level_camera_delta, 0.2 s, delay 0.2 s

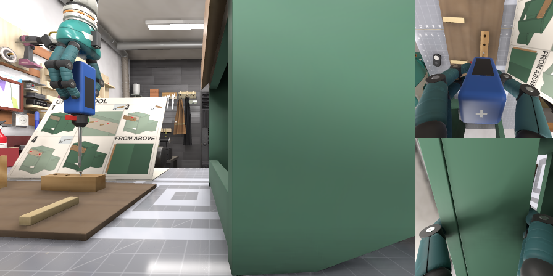R 160 -153 304, -100 1 7, 0 100 0, 95, tips 0 -58 149, 12 48 146, -12 60 149. L -271 -93 371, 2 100 -2, 8 2 100, 35, tips 0 24 145, 12 -28 147, -12 -28 147. Base. Head 25 0. Camera 1079, 0 0 100, 100 0 0

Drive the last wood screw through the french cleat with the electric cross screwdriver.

R505499499500501501485t500535501i500475500m500475504 L501505499500500499485t500465481i500532488m500532488 E500500
